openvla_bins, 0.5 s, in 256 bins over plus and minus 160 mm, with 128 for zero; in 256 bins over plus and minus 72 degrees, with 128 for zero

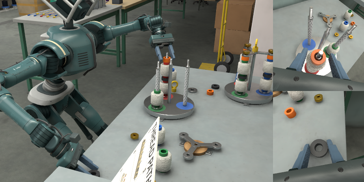R -147 275 1038, 74 63 23, -6 41 -91, 43. L 145 -159 1481, 24 90 -36, -95 14 -29, 55. Base. Camera 698, 0 -91 -41

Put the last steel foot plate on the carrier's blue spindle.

139 77 129 128 125 126 76 122 109 162 128 131 129 168 128 128 128
